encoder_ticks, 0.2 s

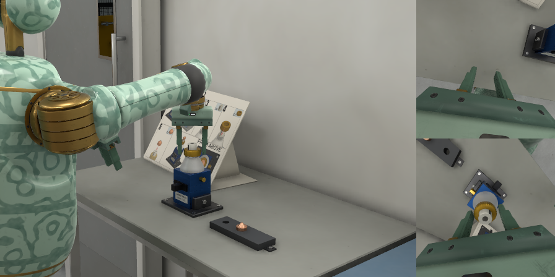R joints 105 -4 -104 53 -105 100 -29, 562 23 168, 0 0 -100, -80 61 0, 55. L joints 91 58 -98 133 85 -94 108, 427 222 104, 37 0 -93, 1 -100 0, 40. Torso joints 336. Base. Camera -434 -1250 626, 62 74 -25, 77 -64 1
3243,2008,862,2647,848,3189,1714,55,3080,2705,934,3558,3016,984,3274,40,336,0,0,2048

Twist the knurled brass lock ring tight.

3243,2009,863,2650,847,3189,1721,42,3080,2705,934,3558,3016,984,3275,40,336,0,0,2048
